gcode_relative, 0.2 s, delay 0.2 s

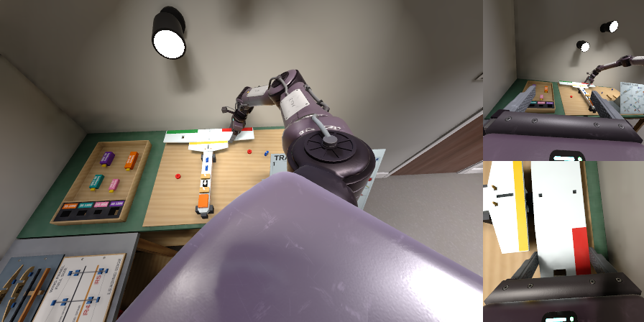R 541 -551 53, 30 25 -92, 64 -77 0, 94. L 449 397 403, 48 -88 -7, -87 -48 10, 110. Base. Head -53 55. Camera 98 -58 727, 34 -46 -82, -80 -60 0

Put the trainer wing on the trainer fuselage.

T1 G91 G1 X-8.7 Y10.2 Z25.9 A0.0 B0.0 C0.0 S84.9
